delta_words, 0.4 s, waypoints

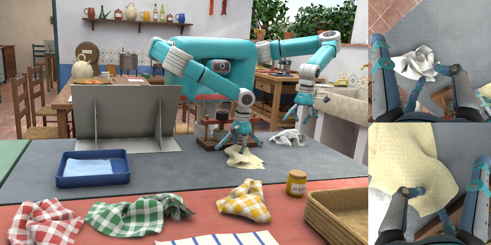R 239 430 1192, -1 100 1, -24 -1 97, 23, tips 0 -19 123, 96 0 109, 0 17 122, -95 0 109. L 531 335 1343, -1 100 3, 43 3 -90, 27, tips 0 20 123, 95 0 110, 0 -20 123, -96 0 109. Base. Camera 452, 1 26 96, 100 -4 0

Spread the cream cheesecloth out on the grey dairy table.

R right 3 up 34 open 5t500498501i501500500m500504501r499500499 L right 0 open 1t500501500i502500498m500500500r500500500
